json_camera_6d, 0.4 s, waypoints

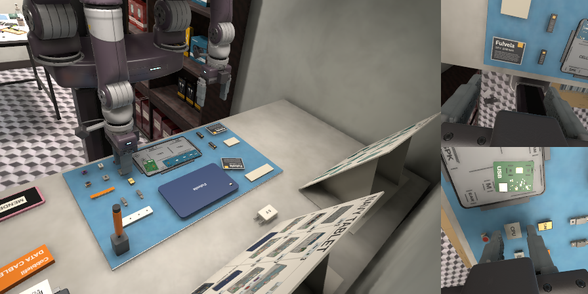R -276 50 757, -14 79 60, 63 54 -56, 36. L -29 -171 944, -14 78 60, -75 31 -58, 94. Base. Camera 578, 14 -79 -60
{"right": {"position": [-0.276, 0.050, 0.757], "rotation": [0.761, -0.301, 0.574, 0.632, 0.540, -0.555], "gripper": 0.036}, "left": {"position": [-0.029, -0.171, 0.944], "rotation": [0.643, 0.538, -0.545, -0.752, 0.310, -0.582], "gripper": 0.094}, "base": [0.000, 0.000, 0.000]}

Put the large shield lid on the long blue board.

{"right": {"position": [-0.278, 0.060, 0.766], "rotation": [0.757, -0.309, 0.576, 0.638, 0.540, -0.549], "gripper": 0.036}, "left": {"position": [-0.029, -0.171, 0.944], "rotation": [0.643, 0.538, -0.544, -0.752, 0.310, -0.582], "gripper": 0.094}, "base": [0.000, 0.000, 0.000]}
